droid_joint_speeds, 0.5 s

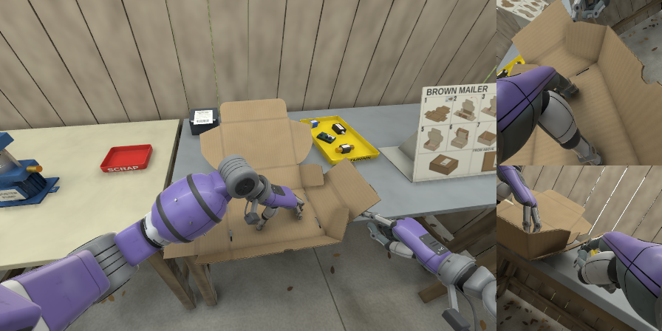R joints 29 23 6 104 -103 53 132, 515 -183 812, 37 44 -82, 67 49 56, 0, tips 33 78 95, 29 109 122, 5 40 64, -10 38 58. L joints 57 27 -37 107 45 -73 -9, 495 45 796, 2 -1 -100, -61 80 -2, 96, tips 15 12 123, 21 -106 124, 4 -107 125, -13 -107 122. Torso joints 389. Base. Head 19 42. Camera 177 27 1275, 70 24 -67, 33 -95 0

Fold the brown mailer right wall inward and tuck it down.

[0.18, 0.08, -0.17, 0.12, 0.10, 0.31, 0.34, 1.00, 0.000, 0.000, 0.000, 0.002, 0.005, -0.002, 0.000, 0.000, 0.000, 0.000, 0.000, 0.000, 0.00, 0.00, 0.00, 0.00, 0.00, 0.00, 0.00, 0.00, 0.000, 0.000, 0.000, 0.000, 0.000, 0.000, 0.000, 0.000, 0.000, 0.000, 0.000, 0.000, 0.000, 0.000, 0.000, 0.000, 0.00, 0.00]
